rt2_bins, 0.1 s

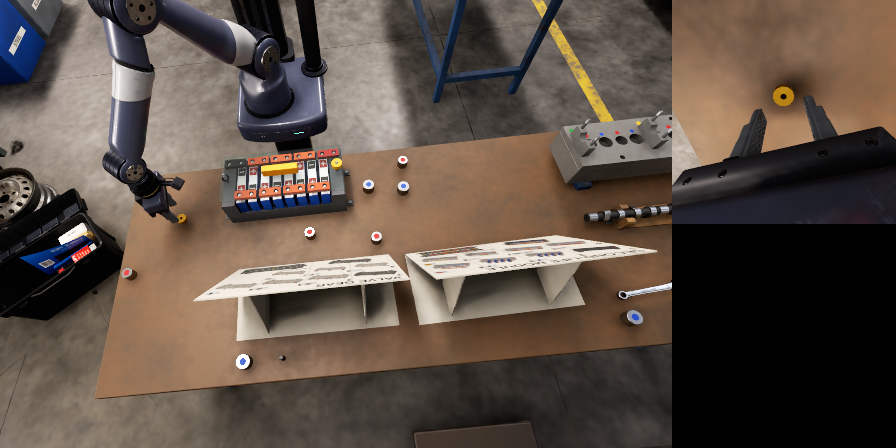R 409 -294 915, 0 0 -100, 97 24 0, 48. Base. Camera 925 194 1756, -44 -2 -90, 8 99 -7

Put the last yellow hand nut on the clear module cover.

0 128 128 125 128 128 128 144 128 128 128
